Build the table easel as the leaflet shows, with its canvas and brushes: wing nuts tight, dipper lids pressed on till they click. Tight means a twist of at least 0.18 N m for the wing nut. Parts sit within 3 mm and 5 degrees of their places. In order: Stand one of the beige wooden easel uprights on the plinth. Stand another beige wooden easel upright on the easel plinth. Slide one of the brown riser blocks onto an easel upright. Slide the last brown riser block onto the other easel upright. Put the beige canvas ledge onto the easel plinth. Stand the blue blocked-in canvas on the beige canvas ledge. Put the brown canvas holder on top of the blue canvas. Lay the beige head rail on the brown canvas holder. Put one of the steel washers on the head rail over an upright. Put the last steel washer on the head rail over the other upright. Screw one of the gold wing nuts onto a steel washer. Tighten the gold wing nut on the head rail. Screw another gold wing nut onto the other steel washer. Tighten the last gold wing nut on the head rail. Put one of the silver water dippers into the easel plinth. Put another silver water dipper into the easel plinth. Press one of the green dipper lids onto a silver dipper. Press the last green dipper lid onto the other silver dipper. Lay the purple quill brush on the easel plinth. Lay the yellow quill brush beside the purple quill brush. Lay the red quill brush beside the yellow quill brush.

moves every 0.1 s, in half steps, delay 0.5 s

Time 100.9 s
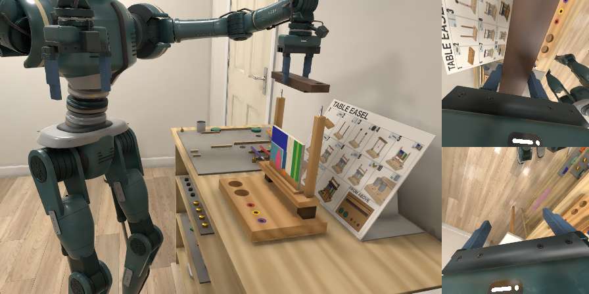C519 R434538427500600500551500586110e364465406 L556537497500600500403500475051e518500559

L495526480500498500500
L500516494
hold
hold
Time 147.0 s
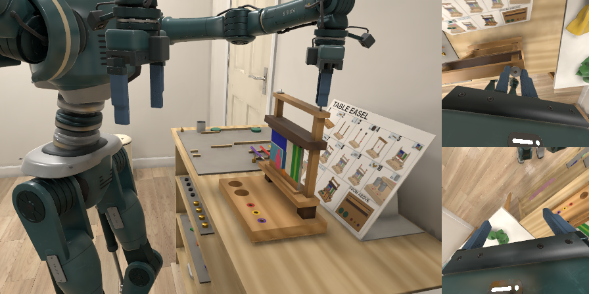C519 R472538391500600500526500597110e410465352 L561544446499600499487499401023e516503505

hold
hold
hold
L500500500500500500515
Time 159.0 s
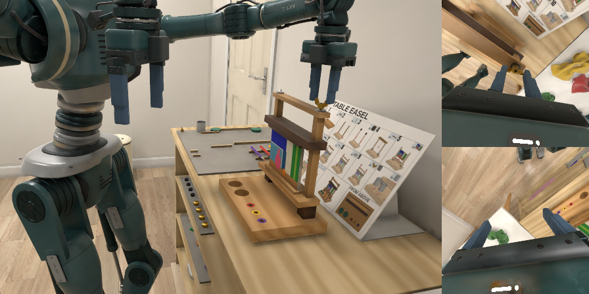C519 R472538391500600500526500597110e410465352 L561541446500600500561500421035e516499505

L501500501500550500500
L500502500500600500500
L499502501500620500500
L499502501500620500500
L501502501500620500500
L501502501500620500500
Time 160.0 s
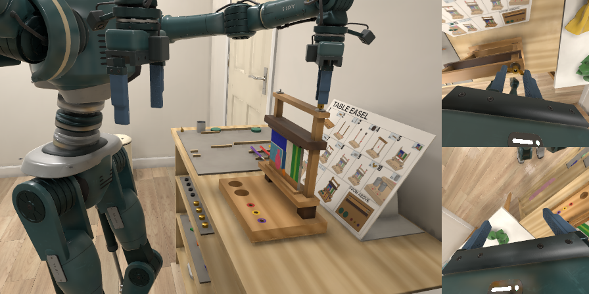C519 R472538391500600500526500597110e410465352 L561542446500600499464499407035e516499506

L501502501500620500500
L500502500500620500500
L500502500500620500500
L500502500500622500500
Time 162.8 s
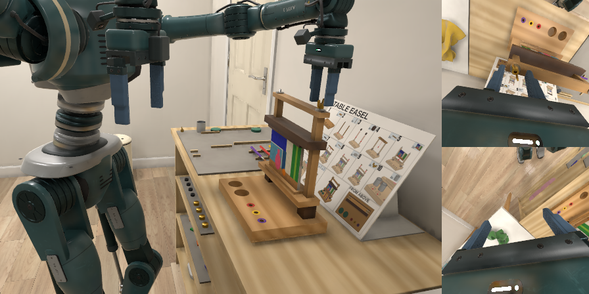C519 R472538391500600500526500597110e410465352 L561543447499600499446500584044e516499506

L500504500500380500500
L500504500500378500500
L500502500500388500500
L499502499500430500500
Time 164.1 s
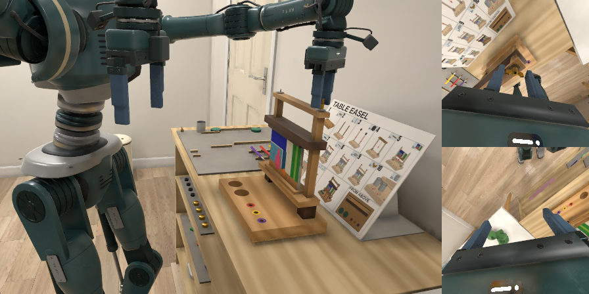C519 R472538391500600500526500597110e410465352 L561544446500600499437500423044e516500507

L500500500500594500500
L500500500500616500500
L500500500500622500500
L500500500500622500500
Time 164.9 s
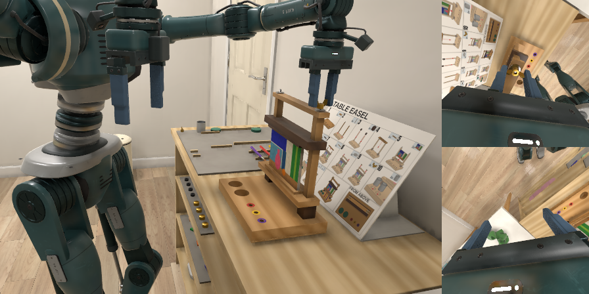C519 R472538391500600500526500597110e410465352 L561544446500600499400500492034e516500507

L499500501500622500500
L499500501500620500500
L500500500500620500500
L500500500500620500500
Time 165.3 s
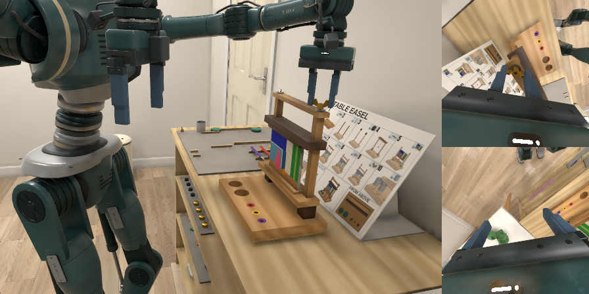C519 R472538391500600500526500597110e410465352 L561544446499600499424500565034e516500507

L500500500500614500500
L501500501500572500500
L501500501500526500500
hold
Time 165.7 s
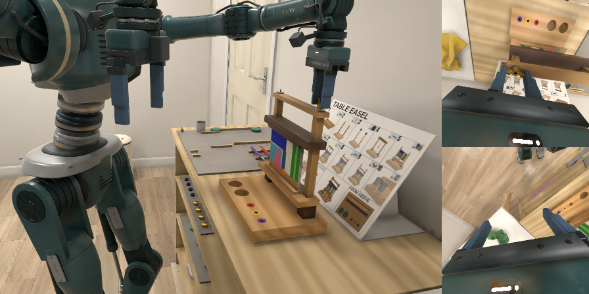C519 R472538391500600500526500597110e410465352 L560544447499600499503501600034e516500506

hold
L499500501500496500514
L500500500500486500509
L500500500500454500500
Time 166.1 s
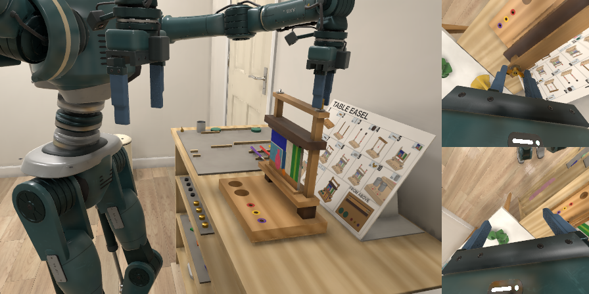C519 R472538391500600500526500597110e410465352 L561544446499600499563501578034e516500506

L499500499500422500500
L500500500500404500500
L500500500500396500500
L500500500500392500500
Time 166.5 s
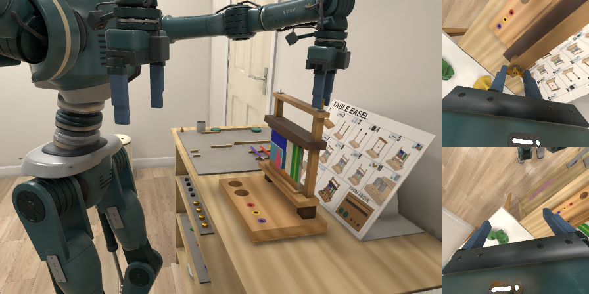C519 R472538391500600500526500597110e410465352 L561544447499600499561501579042e516500506

L500500500500394500500
L500500500500394500500
L500500500500394500500
L500500500500394500500
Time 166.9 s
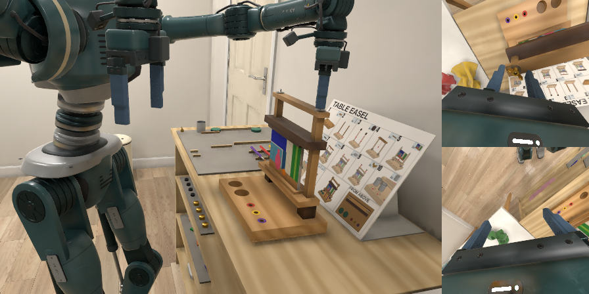C519 R472538391500600500526500597110e410465352 L561544447499600499498501600043e516500507

L500500500500394500500
L500500500500394500500
L500498500500392500500
L500498500500394500500e501506496
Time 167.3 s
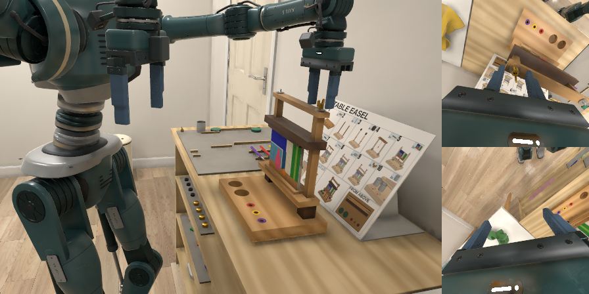C519 R472538391500600500526500597110e410465352 L560544447500600499434501576043e516500507

L500500500500394500500
L500502500500394500500
L500500500500400500500
L499500499500438500500
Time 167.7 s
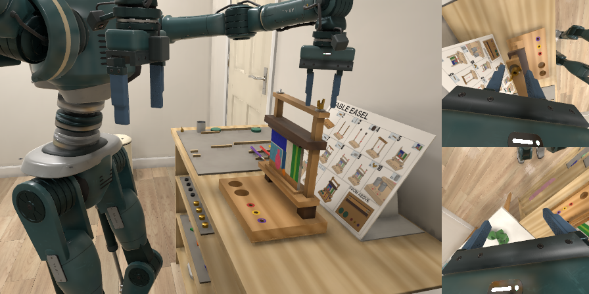C519 R472538391500600500526500597110e410465352 L560544447500600499400500507043e516500507

L499500499500478500500
hold
hold
L500500500500500500480
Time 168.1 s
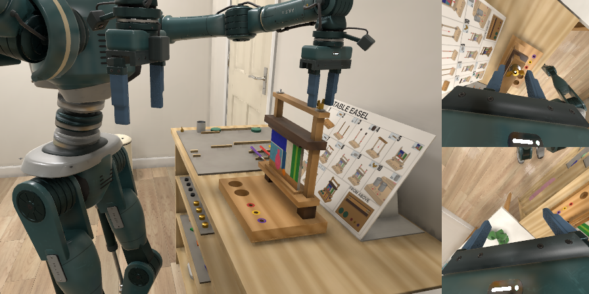C519 R472538391500600500526500597110e410465352 L561544447500600500425500434043e516501507

hold
hold
hold
L500500500500508500500
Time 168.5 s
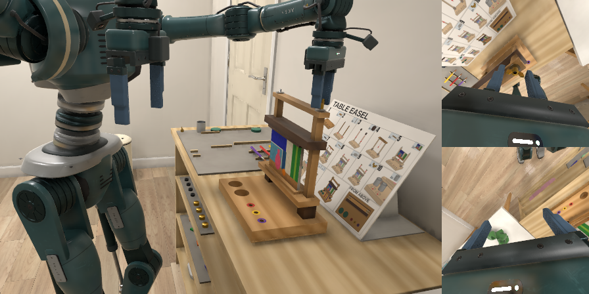C519 R472538391500600500526500597110e410465352 L560544447500600500438500421043e516501507

L500500500500550500500
L501500501500596500500
L501500501500616500500
L500500500500620500500
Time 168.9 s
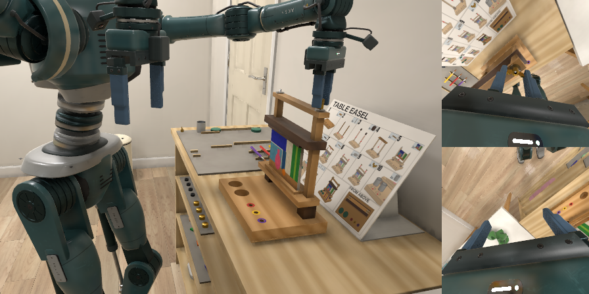C519 R472538391500600500526500597110e410465352 L560544446500600500438500421035e516501507

L500500500500622500500
L500500500500620500500
L500500500500620500500
L500500500500622500500
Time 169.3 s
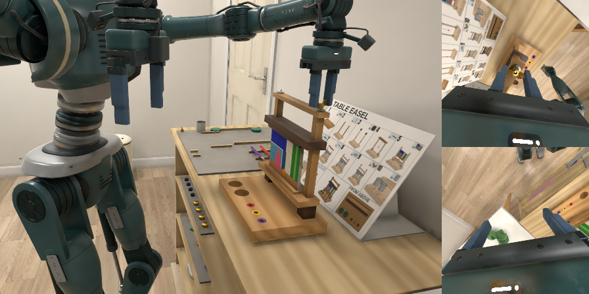C519 R472538391500600500526500597110e410465352 L561544447500600499402500479034e516501507

L500500500500622500500
L500500500500620500500
L500500500500622500500
L500500500500622500500
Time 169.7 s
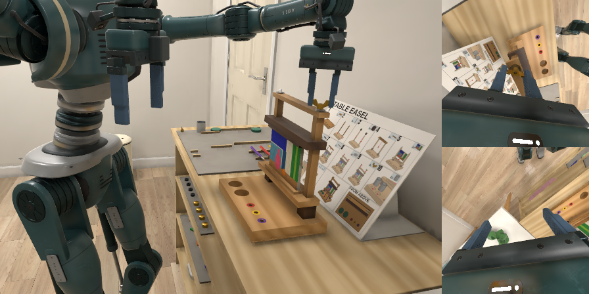C519 R472538391500600500526500597110e410465352 L561544447500600499415500553034e516500507

L500500500500622500500
L500500500500612500500
L500500500500570500500
L499500501500528500500
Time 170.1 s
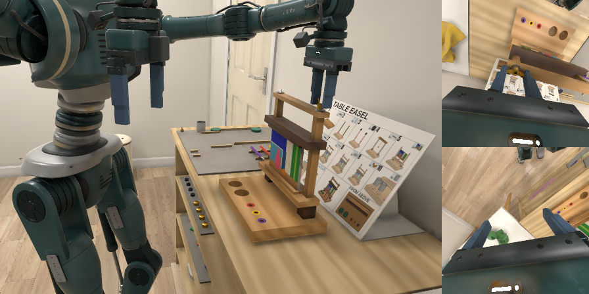C519 R472538391500600500526500597110e410465352 L561544446499600499490501599034e516500506

hold
hold
L501500501500494500515
L501500501500484500509
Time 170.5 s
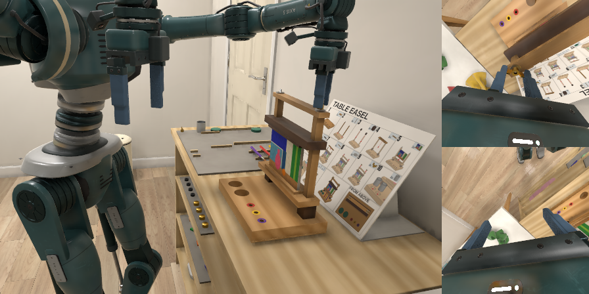C519 R472538391500600500526500597110e410465352 L561544446498600499560502580034e516500506

L500500500500448500500
L500500500500410500500
L500500500500390500500
L500500500500382500500
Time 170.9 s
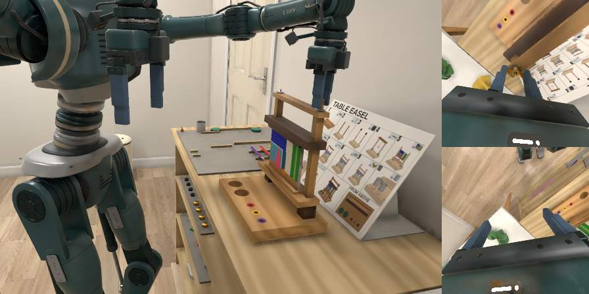C519 R472538391500600500526500597110e410465352 L561544447499600499561501579039e516500506

L499500499500380500500
L500500500500380500500
L500500500499378501500
L500500500499378501500
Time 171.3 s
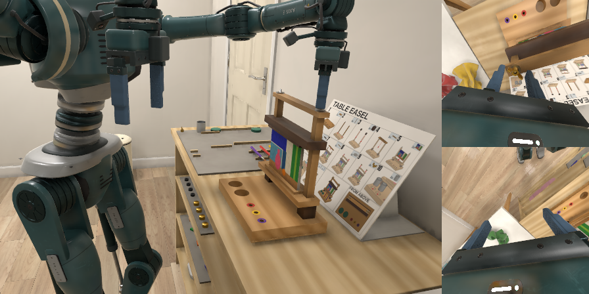C519 R472538391500600500526500597110e410465352 L561544447499600499498501600043e516500507

L500500500500380500500
L500500500500380500500
L500500500500380500500
L500500500500380500500
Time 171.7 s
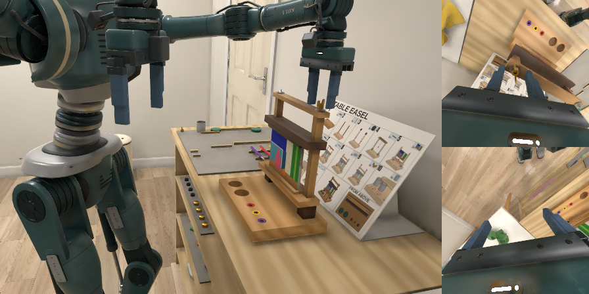C519 R472538391500600500526500597110e410465352 L561544447500600499428501569043e516500507

L500500500500380500500
L500498500500388500500
L500500500500430500500
L500500500500474500500
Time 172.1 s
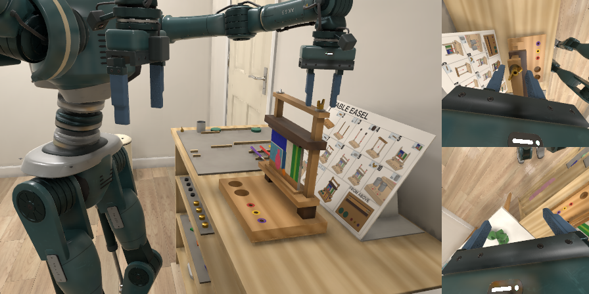C519 R472538391500600500526500597110e410465352 L561544447500600499401500486043e516500508

hold
hold
L500500500500500500480
hold
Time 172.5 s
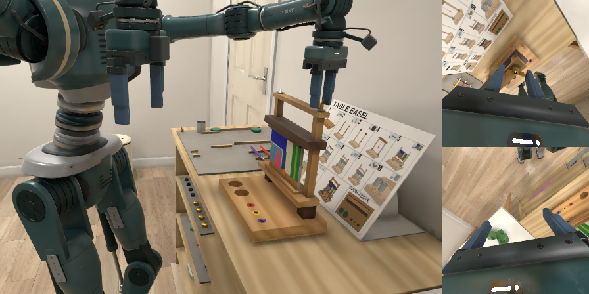C519 R472538391500600500526500597110e410465352 L561544447501600499437500422043e516500507

hold
hold
L500500500500508500500
L500500500500550500500
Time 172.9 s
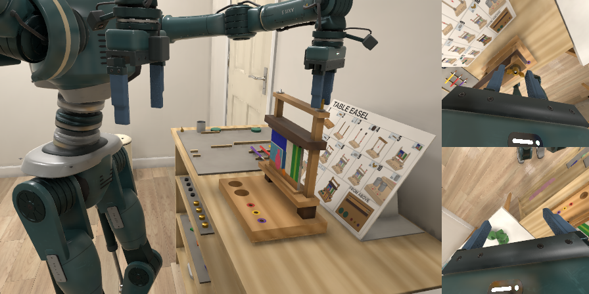C519 R472538391500600500526500597110e410465352 L561544447501600499438500422036e516500507

L500500500500596500500
L500500500500616500500
L500500500500620500500
L500500500500620500500
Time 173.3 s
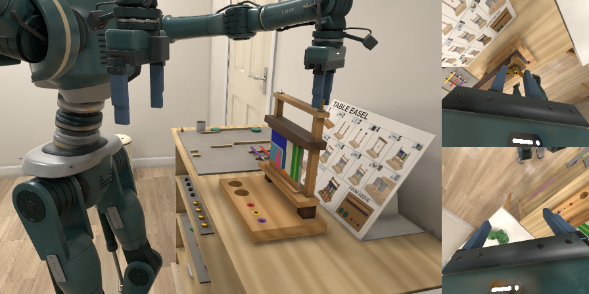C519 R472538391500600500526500597110e410465352 L561544447501600499436500423034e516500507

L500500500500622500500
L500500500500622500500
L500500500500620500500
L500500500500622500500
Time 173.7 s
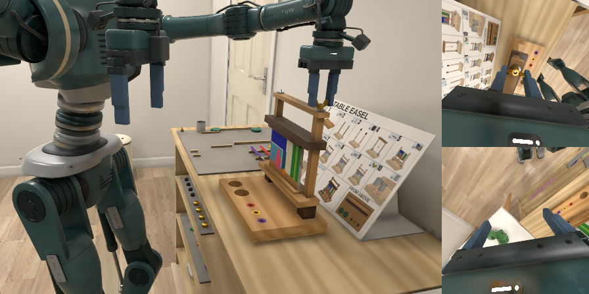C519 R472538391500600500526500597110e410465352 L561544447500600499400500490034e516500507

L500500500500622500500
L499500499500622500500
L500500500500622500500
L500500500500620500500
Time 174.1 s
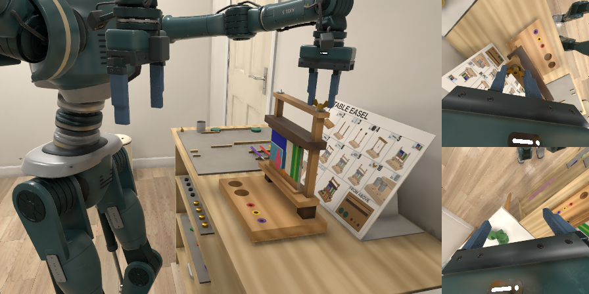C519 R472538391500600500526500597110e410465352 L561544447499600498430501572034e516500507

L500500500500612500500
L500500500500572500500
hold
L500500500500504500500
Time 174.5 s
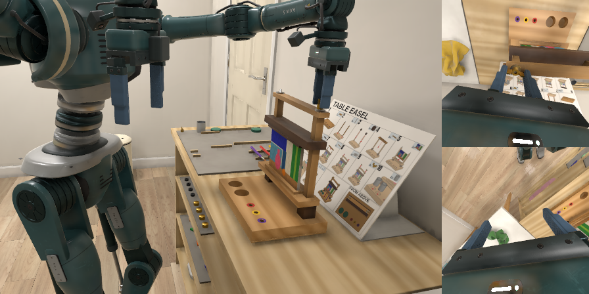C519 R472538391500600500526500597110e410465352 L561544446498600499513502599034e516500506

hold
L500500500500500500514
L500500500500496500509
L500500500500486500500
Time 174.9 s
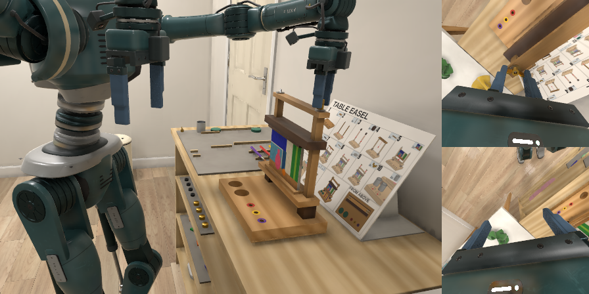C519 R472538391500600500526500597110e410465352 L561544446498600499562502578034e516500505

L500500500500454500500
L500500500500422500500
L500500500500404500500
L499500501500396500500
L500500500500394500500
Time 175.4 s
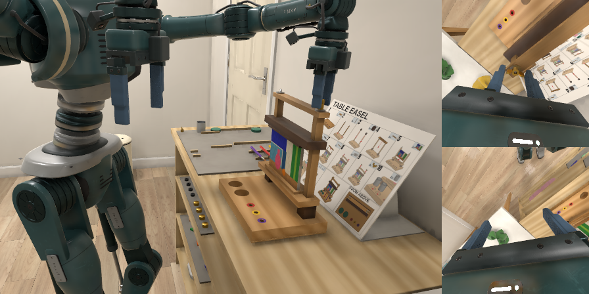C519 R472538391500600500526500597110e410465352 L561544446498600499559502581043e516500505

L500500500500394500500
L500500500500396500500
L500500500500394500500
L500500500500394500500
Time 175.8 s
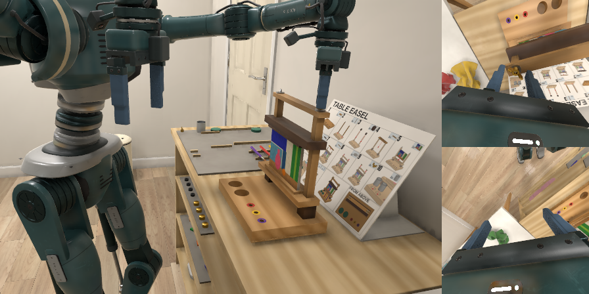C519 R472538391500600500526500597110e410465352 L561544446498600499507502600043e516500507

L500500500500394500500
L500500500500394500500e501508499
L500500500500394500500
L500502500500394500500
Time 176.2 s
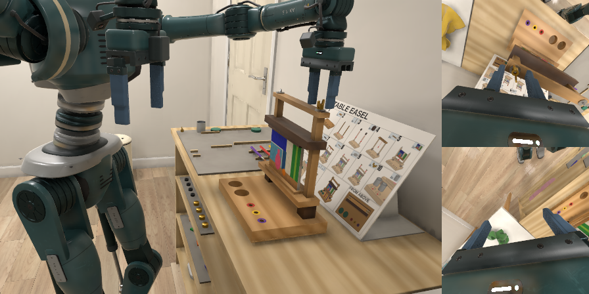C519 R472538391500600500526500597110e410465352 L561544447499600498434501575043e516500507

L500500500500394500500
L500500500500396500500
L500500500500402500500
L500500500500438500500
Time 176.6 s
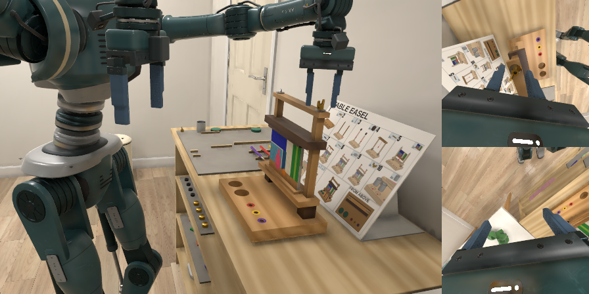C519 R472538391500600500526500597110e410465352 L561544446501600499400500497043e516501507

L500500500500478500500
L500500500500496500500
hold
L500500500500500500480
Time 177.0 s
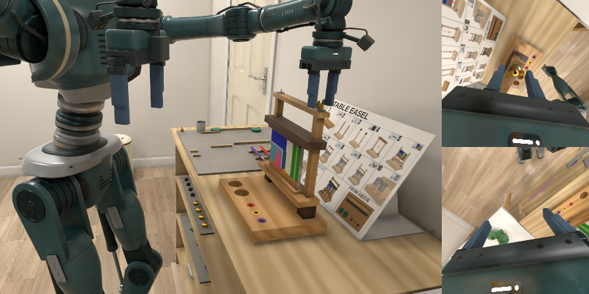C519 R472538391500600500526500597110e410465352 L561544447501600499424500434043e516501507

hold
hold
hold
L500500500500510500500
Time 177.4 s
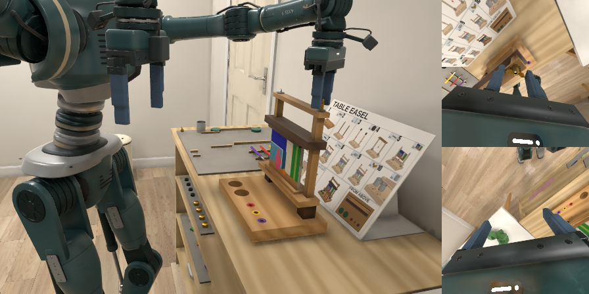C519 R472538391500600500526500597110e410465352 L561544447501600500438500421043e516501507

L500500500500550500500
L500500500500594500500
L500500500500616500500
L500500500500622500500
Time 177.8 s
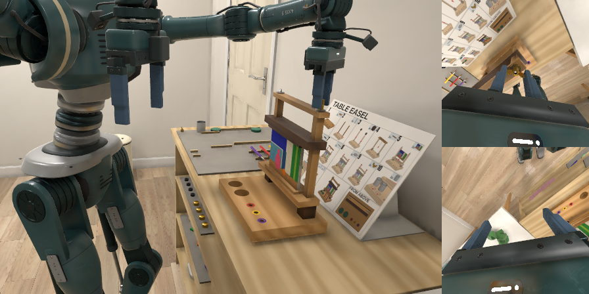C519 R472538391500600500526500597110e410465352 L561544447501600500438500422035e516501507

L500500500500622500500
L500500500500622500500
L500500500500620500500
L500500500500620500500
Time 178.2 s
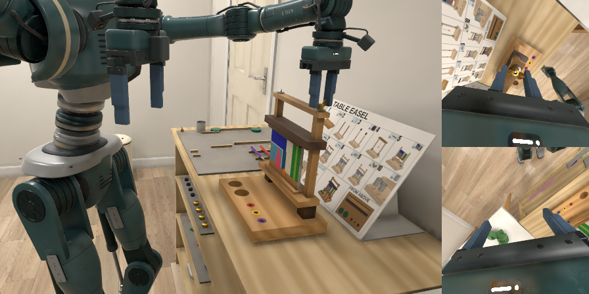C519 R472538391500600500526500597110e410465352 L561544446501600499405500468034e516501507

L499500501500622500500
L499500501500622500500
L500500500500622500500
L500500500500620500500
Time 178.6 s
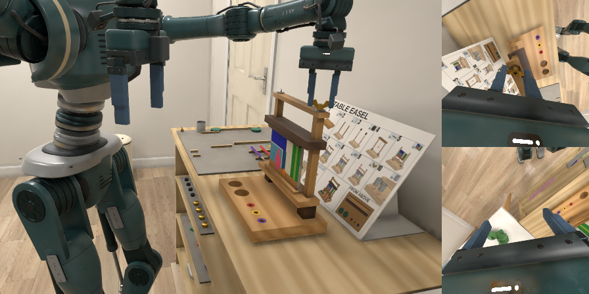C519 R472538391500600500526500597110e410465352 L561544446500600498416501554034e516501507

L500500500500620500500
L500500500500614500500
L500500500500572500500
hold
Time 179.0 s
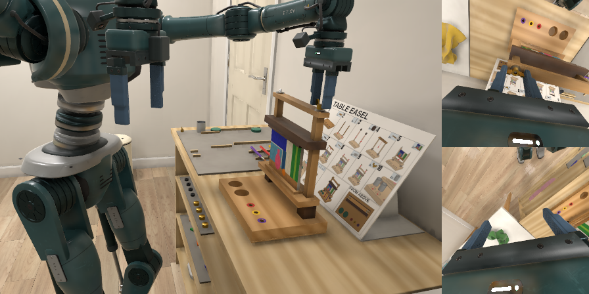C519 R472538391500600500526500597110e410465352 L561544446498600498490502600034e516501507

L499500501500504500500
hold
hold
L500500500500496500514
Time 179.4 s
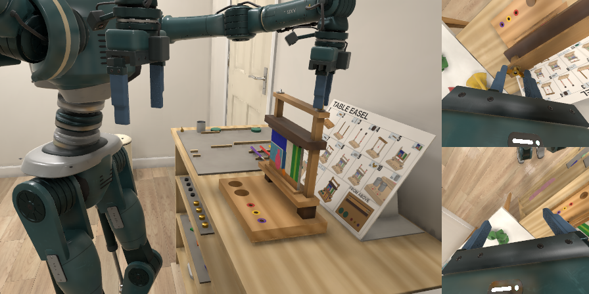C519 R472538391500600500526500597110e410465352 L561544446498600499561502579034e516500506

L500500500500486500509
L500500500500448500500
L500500500500410500500
L500500500500388500500
